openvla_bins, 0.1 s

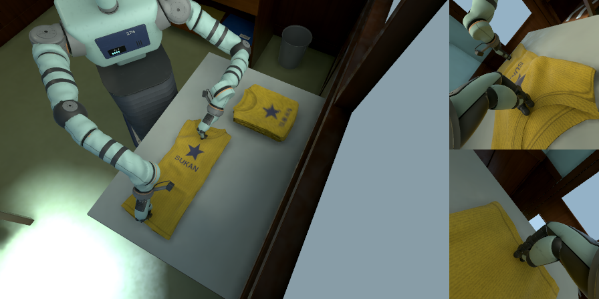R -268 234 884, -1 43 90, -34 85 -41, 0, tips 11 42 101, 17 35 103, 3 38 103. L -86 -55 1017, -11 55 83, 52 -68 52, 0, tips 11 -53 99, 18 -37 103, 4 -31 101. Base. Camera 912, 1 -42 -91

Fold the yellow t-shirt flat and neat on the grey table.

128 129 128 128 128 128 0 128 128 128 128 128 128 128 128 128 129 127 129 128 128 128 0 128 128 128 128 128 128 128 128 128 128 128 128
